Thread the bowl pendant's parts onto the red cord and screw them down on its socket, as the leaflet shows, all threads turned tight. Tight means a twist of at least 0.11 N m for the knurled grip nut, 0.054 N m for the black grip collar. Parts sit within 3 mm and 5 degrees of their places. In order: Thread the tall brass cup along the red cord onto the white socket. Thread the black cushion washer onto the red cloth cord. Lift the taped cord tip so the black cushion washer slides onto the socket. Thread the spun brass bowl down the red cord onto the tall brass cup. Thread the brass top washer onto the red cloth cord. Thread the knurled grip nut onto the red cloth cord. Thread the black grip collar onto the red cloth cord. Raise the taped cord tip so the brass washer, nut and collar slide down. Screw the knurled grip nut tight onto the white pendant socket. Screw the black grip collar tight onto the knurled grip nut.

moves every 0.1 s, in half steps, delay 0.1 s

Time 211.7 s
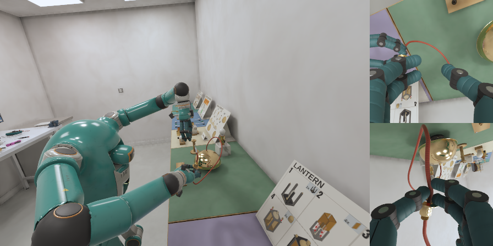C518 R500611415536536586410489542001t500490647i512508648m488507647e442566304 L496583441506599487534511593026t500522645i512479647m488479647e460546511

L468582530500532492500
L468586528502530492500
L468588528502530494500
L468586528500530494500e479558545
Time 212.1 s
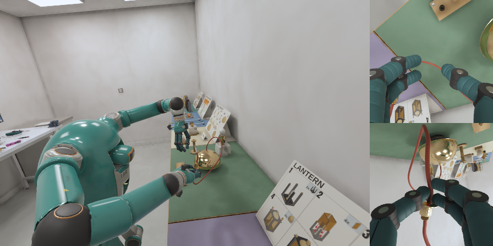C518 R500611415535536586410489542001t500490647i512508648m488507647e442566304 L490601448509599486555507583026t500522645i512479647m488479647e457556523

L468588530500530494500e475560545
L468588530500530492500
L470586528500530492500
L471584524502530494500
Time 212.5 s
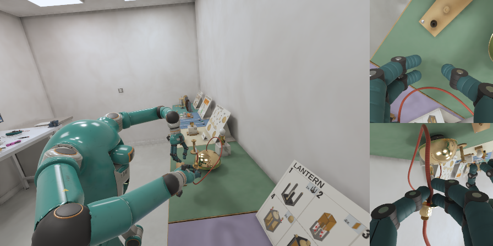C518 R500611415536536586410489542001t500490647i512508648m488507647e442566304 L483620454510598484573504568026t500522645i512479647m488479647e452568533

L475578523502528494500
L483570517500516496500
L489564509500506498500
L496556504
